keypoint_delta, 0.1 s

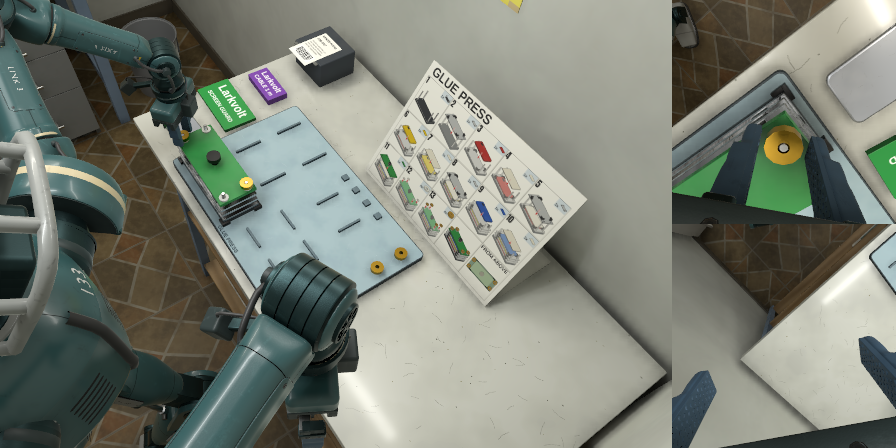R -4 617 195, 0 100 0, -7 0 100, 110. L -299 948 849, 0 100 0, 27 0 96, 35. Base. Camera 1054, 3 84 55, 100 -4 0

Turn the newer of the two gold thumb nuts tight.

R500500500 L500500500483500502516500499 B500500500
